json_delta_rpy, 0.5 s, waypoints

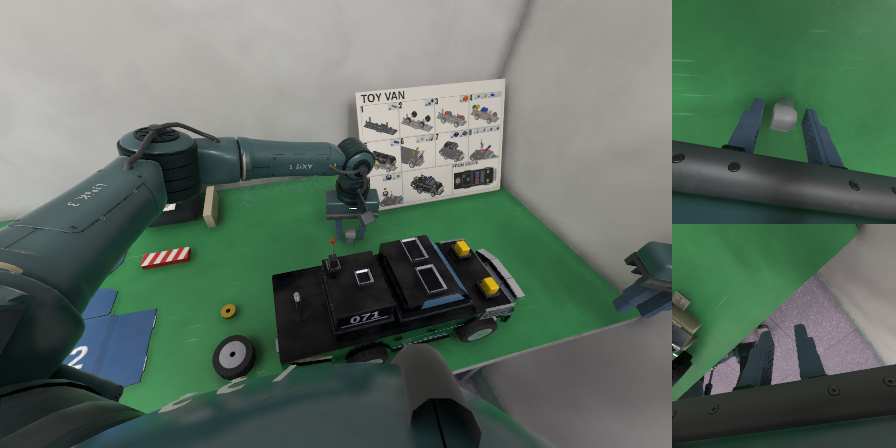R 433 -381 114, 1 -1 -100, 0 -100 1, 23. L 536 106 30, 1 0 -100, -32 95 0, 42. Base. Head 16 46. Camera 107 22 512, 67 19 -72, 27 -96 0

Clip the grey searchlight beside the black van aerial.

{"right": {"position": {"x": 0.2, "y": 0.1, "z": 0.3}}, "left": {"position": {"x": 0.0, "y": 0.0, "z": 0.2}, "grip": 0.00}, "base": {"forward": 0.0, "left": -0.1, "turn_left": 0.0}, "head": {"pan": -0.1, "tilt": 0.0}}
